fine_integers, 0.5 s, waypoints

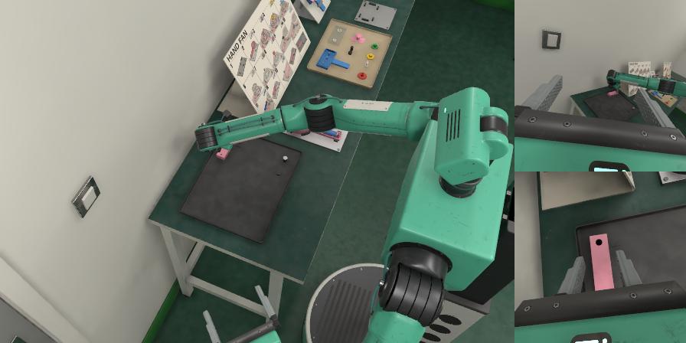R 752 -246 61, -2 -63 -78, -100 3 1, 47. L 417 418 475, 73 -68 -7, -67 -73 13, 110. Base. Camera 252 718 1526, 20 -50 -84, -92 -38 1
75171,-24629,6091,18024,-18477,6277,4700,41721,41831,47510,18543,-6038,16427,11000,0,0,0

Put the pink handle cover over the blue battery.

75359,-24602,2678,17789,-18632,6191,4700,41742,41866,47487,18543,-6051,16436,11000,8,-2,4
